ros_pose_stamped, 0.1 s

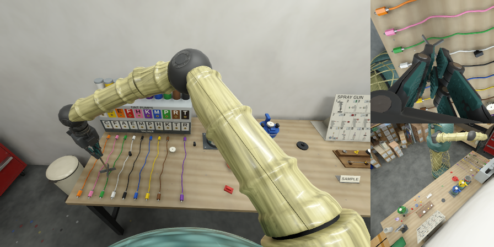R 596 419 193, 0 0 -100, 84 -55 0, 7. Base. Camera 133 1 817, 73 0 -68, -1 -100 0
pose: {position: {x: 0.5960, y: 0.4191, z: 0.1926}, orientation: {x: -0.880, y: -0.474, z: 0.001, w: 0.000}}
gripper: {position: 0.0067}
base: {forward: 0.0000, left: 0.0000, turn_left: 0.000}

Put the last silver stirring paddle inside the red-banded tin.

pose: {position: {x: 0.6080, y: 0.3921, z: 0.2454}, orientation: {x: -0.886, y: -0.463, z: 0.001, w: 0.000}}
gripper: {position: 0.0003}
